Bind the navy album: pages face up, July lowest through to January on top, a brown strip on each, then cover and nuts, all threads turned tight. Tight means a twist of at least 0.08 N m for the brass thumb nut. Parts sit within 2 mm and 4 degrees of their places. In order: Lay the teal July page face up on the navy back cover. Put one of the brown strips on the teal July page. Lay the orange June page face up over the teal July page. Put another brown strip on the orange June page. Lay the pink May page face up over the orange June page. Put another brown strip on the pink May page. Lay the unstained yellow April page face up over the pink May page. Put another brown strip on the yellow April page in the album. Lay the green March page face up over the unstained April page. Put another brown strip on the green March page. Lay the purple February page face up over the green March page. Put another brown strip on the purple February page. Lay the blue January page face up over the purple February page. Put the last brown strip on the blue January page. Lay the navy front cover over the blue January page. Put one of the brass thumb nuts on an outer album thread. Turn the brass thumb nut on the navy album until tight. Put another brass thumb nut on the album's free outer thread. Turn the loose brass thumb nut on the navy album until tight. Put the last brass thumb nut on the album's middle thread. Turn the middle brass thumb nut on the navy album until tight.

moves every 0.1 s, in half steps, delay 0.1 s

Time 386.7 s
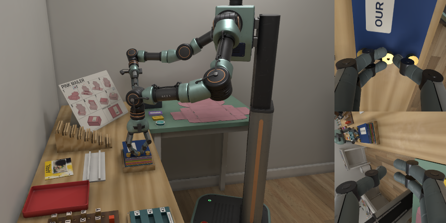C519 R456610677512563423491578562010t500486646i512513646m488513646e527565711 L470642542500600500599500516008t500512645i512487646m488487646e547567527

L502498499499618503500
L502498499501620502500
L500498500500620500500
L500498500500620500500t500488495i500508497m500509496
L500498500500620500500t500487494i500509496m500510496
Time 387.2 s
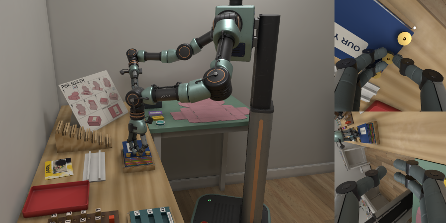C519 R455610676512563423491578562010t500486646i512513646m488513646e527565711 L470642541500600500562500421008t500512645i512487646m488488646e547567527

L501498502500620500500
L501498502500622500500i500510496
L501498502501622502500
L501498504501622502500
L501496504498620501500
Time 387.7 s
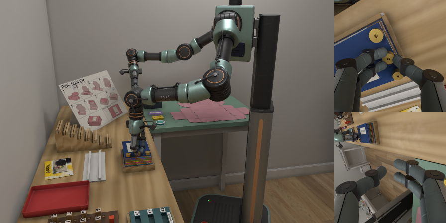C519 R455610677512563423491578562010t500486646i512513646m488513646e527565711 L469642541500600501461500408008t500512645i512487646m488488646e546567527

L501498504498620501500
L503498503500618500500
L503498503500608500500
L503498503500594500500
L503498503500562500500t500490496i500507498m500508497
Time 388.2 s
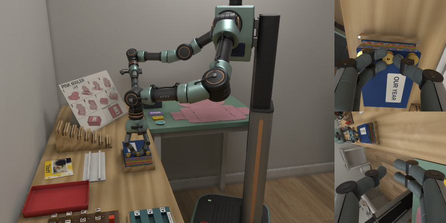C519 R455610677512563423491578562010t500486646i512513646m488513646e527565711 L469642542500600500401500485008t500512645i512487646m488488646e546568528

Lt500491496i500506498
Lt500490496i500507498
Lt500488495i500508497m500509496
Lt500492497i500506498m500506498
L504498501501482502500t500497499i500502499m500503499
L504498499501458502500t500501500i500499500m500499500
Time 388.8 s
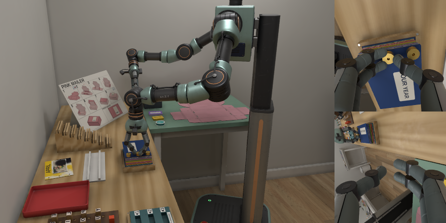C519 R455610677512563423491578562010t500486646i512513646m488513646e527565711 L469642542500600500400500503009t500513646i512487646m488487646e546569528

L504494499500428500500t500502500i500498500m500498500
L504492499499400498500t500503500i500496500m500497500
L504490499500388500500t500503500i500496500m500497500
L504490499500386500500m500497500
L504492499500384500500t500503500i500499500
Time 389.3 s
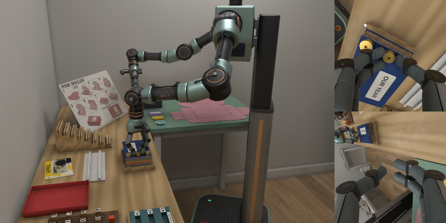C519 R455610677512563423491578562010t500486646i512513646m488513646e527565711 L469641541500600500420500440015t500517646i512484646m488484647e546567527

L504496501500382500500
L506496500500378500500
L504496501500382500500
L504498501500386500500i500500501
L505498503502384499500
